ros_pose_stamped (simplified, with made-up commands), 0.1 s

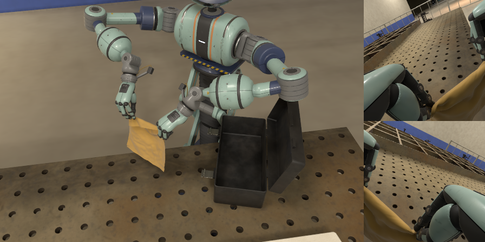R 541 -48 281, 10 20 -97, 96 24 15, 0, tips 15 38 124, 24 46 124, 6 47 125, -10 43 56. L 542 120 273, 8 -21 -97, -96 26 -14, 0, tips 15 -39 122, 26 -48 125, 5 -38 120, -10 -43 56. Camera 1162 731 1212, -54 -45 -71, -61 79 -4
right_pose: {position: {x: 0.5413, y: -0.0479, z: 0.2812}, orientation: {x: -0.606, y: -0.787, z: -0.113, w: 0.021}}
right_gripper: {position: 0.0000}
right_thumb: {thumb_x: 0.0147, thumb_y: 0.0379, thumb_z: 0.1244}
right_index: {index_x: 0.0243, index_y: 0.0458, index_z: 0.1242}
right_middle: {middle_x: 0.0059, middle_y: 0.0468, middle_z: 0.1255}
right_ring: {ring_x: -0.0102, ring_y: 0.0430, ring_z: 0.0559}
left_pose: {position: {x: 0.5424, y: 0.1201, z: 0.2730}, orientation: {x: 0.599, y: -0.793, z: 0.109, w: 0.031}}
left_gripper: {position: 0.0000}
left_thumb: {thumb_x: 0.0153, thumb_y: -0.0394, thumb_z: 0.1219}
left_index: {index_x: 0.0255, index_y: -0.0483, index_z: 0.1251}
left_middle: {middle_x: 0.0050, middle_y: -0.0378, middle_z: 0.1205}
left_ring: {ring_x: -0.0099, ring_y: -0.0427, ring_z: 0.0556}

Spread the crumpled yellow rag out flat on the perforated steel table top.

right_pose: {position: {x: 0.5419, y: -0.0481, z: 0.2809}, orientation: {x: -0.606, y: -0.787, z: -0.113, w: 0.021}}
right_thumb: {thumb_x: 0.0186, thumb_y: 0.0695, thumb_z: 0.1095}
right_index: {index_x: 0.0179, index_y: 0.0320, index_z: 0.1180}
right_middle: {middle_x: 0.0043, middle_y: 0.0328, middle_z: 0.1168}
right_ring: {ring_x: -0.0102, ring_y: 0.0430, ring_z: 0.0560}
left_pose: {position: {x: 0.5428, y: 0.1200, z: 0.2729}, orientation: {x: 0.599, y: -0.793, z: 0.109, w: 0.031}}
left_thumb: {thumb_x: 0.0189, thumb_y: -0.0618, thumb_z: 0.1109}
left_index: {index_x: 0.0184, index_y: -0.0333, index_z: 0.1179}
left_middle: {middle_x: 0.0041, middle_y: -0.0322, middle_z: 0.1165}
left_ring: {ring_x: -0.0098, ring_y: -0.0420, ring_z: 0.0563}
